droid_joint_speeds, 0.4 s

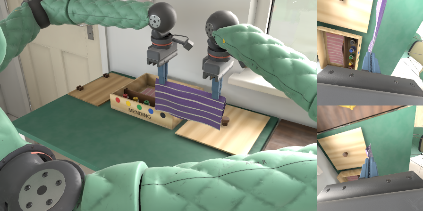R joints 112 60 -93 120 -76 97 -30, 645 -296 242, 6 1 -100, -100 0 -6, 2. L joints 107 21 -88 107 104 -93 -3, 646 -104 241, 6 0 -100, -100 0 -6, 2. Torso joints 491. Base. Camera -141 -595 671, 73 47 -50, 54 -84 0

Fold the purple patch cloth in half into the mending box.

[-0.01, -0.24, -0.05, -0.20, -0.08, -0.09, 0.02, 0.98, -0.02, 0.14, -0.02, -0.09, -0.10, 0.00, -0.23, 0.98, -0.002, 0.000, 0.000, 0.000]
